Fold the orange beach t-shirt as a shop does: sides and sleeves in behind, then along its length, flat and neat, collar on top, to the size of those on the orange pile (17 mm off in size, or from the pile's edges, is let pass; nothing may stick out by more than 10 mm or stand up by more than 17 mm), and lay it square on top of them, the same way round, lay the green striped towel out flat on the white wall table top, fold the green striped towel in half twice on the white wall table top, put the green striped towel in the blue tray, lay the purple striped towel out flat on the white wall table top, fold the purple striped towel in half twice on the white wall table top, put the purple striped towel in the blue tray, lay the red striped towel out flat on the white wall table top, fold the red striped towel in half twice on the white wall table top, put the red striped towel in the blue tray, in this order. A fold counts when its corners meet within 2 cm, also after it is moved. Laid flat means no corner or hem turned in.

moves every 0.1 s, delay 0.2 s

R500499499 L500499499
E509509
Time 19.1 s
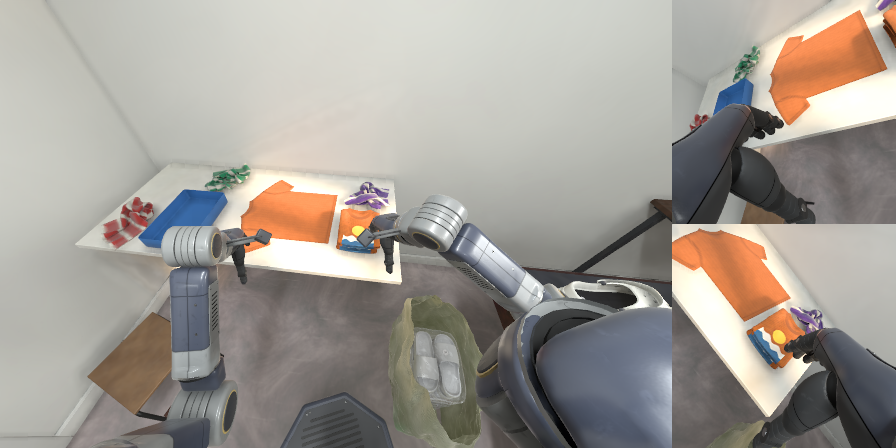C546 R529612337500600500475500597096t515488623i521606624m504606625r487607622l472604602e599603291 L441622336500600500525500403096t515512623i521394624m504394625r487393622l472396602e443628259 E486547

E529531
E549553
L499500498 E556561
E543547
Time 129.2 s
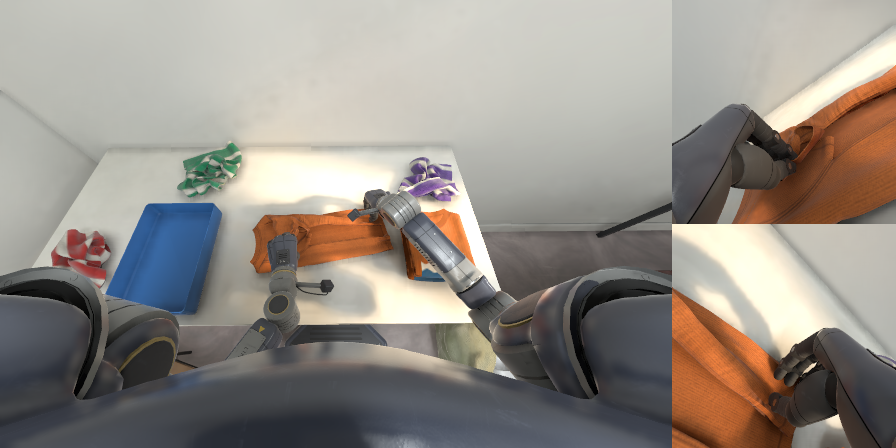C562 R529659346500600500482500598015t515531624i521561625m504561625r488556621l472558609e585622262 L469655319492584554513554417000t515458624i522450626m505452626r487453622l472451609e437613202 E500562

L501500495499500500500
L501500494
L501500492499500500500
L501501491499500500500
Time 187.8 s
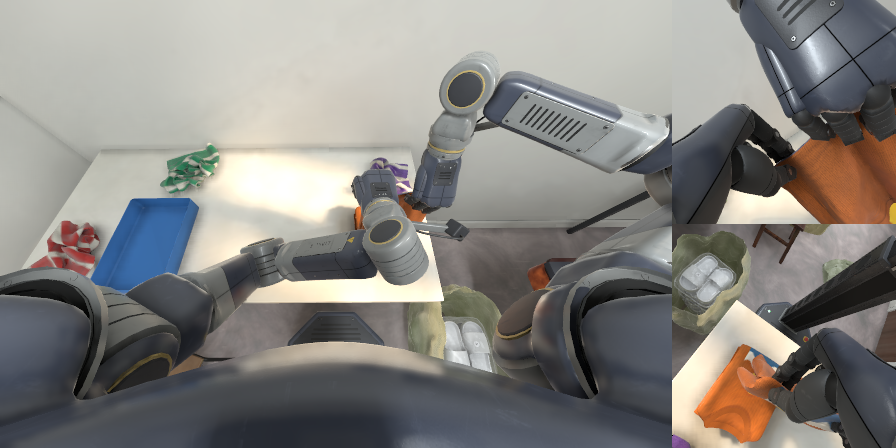C562 R550603325500593538501538407001t517536624i521552626m505552626r487549622l472549609e609548296 L523603324499593538500538407002t513464625i522447626m505446627r487452622l472451609e460614292 E500562

hold
hold
hold
hold
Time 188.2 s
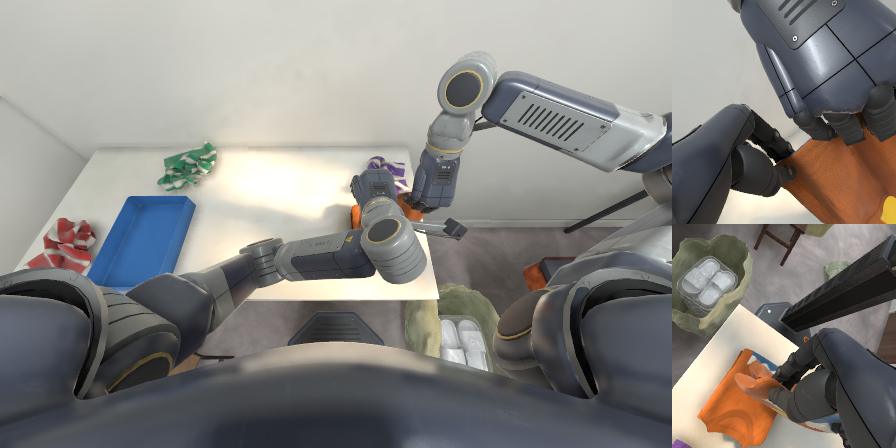C562 R551603324500593537501537407001t517536624i521552626m505552626r487549622l472549609e612548294 L523603324500593537501537407002t513464625i522447626m505446627r487452622l472451609e464615290 E500562

hold
hold
hold
hold
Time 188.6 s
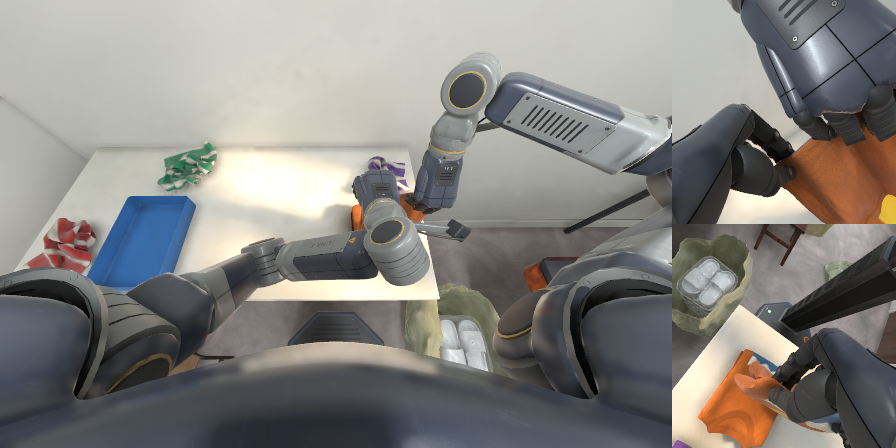C562 R551603324500593538501538407001t517536624i521552626m505552626r487549622l472549609e612548294 L524603324499593538500538407002t513464625i522447626m505446627r487452622l472451609e464614290 E500562

L498499499
L500499498
hold
hold
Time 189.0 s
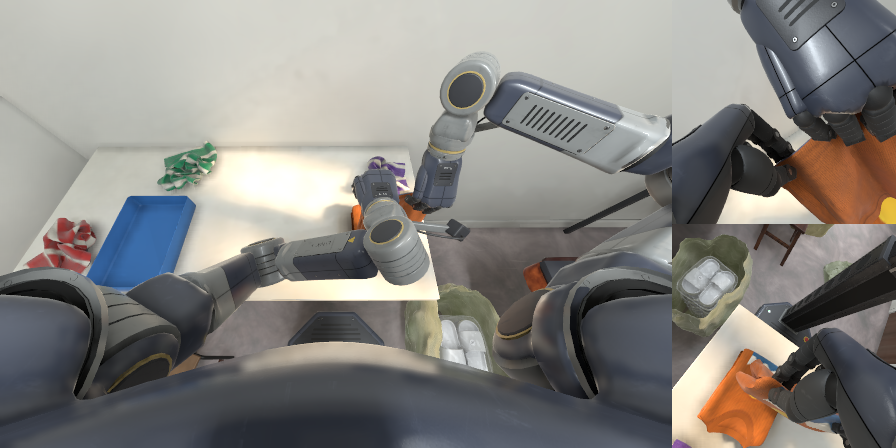C562 R552603324500593537501537407001t517536624i521552626m505552626r487549622l472549609e613548293 L524603324500593537501537407002t513464625i522447626m505446627r487452622l472451609e464614290 E500562

hold
hold
hold
hold
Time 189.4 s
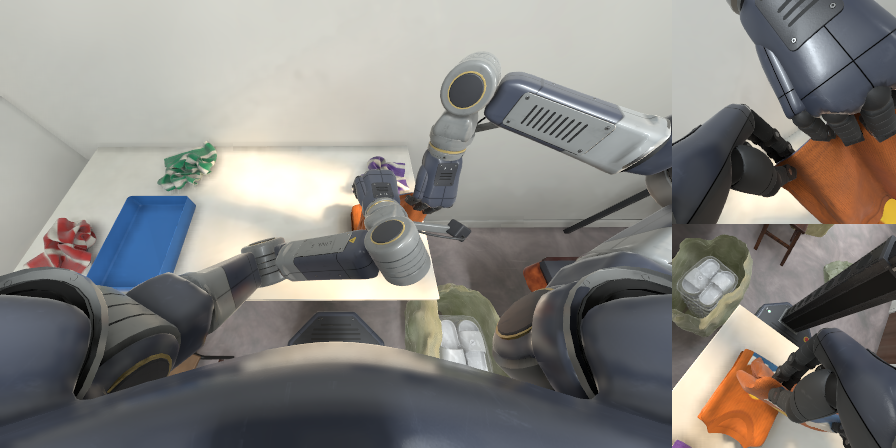C562 R551603324500593538501538407001t517536624i521552626m505552626r487549622l472549609e613548293 L524603324499593537501537407002t513464625i522447626m505446627r487452622l472451609e464614290 E500562

hold
hold
hold
hold
